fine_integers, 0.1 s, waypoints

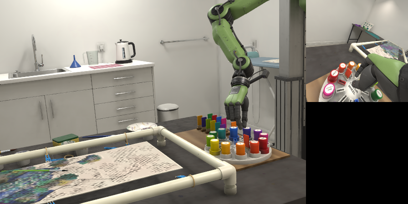R 306 -532 106, 17 6 -98, 62 -78 6, 4, tips 15 33 124, 16 61 125, 6 44 74, -10 40 66. Base. Camera 1370 -1036 450, -96 18 -21, 20 98 -7
30638,-53217,10624,29527,10333,2794,447,1481,3263,12435,1554,6062,12494,628,4356,7402,-989,4034,6571,0,0,0

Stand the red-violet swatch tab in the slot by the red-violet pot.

26531,-52435,10527,28770,15883,2189,506,1477,3198,12439,1527,6219,12589,621,4344,7319,-988,4007,6421,-18,-1,-5
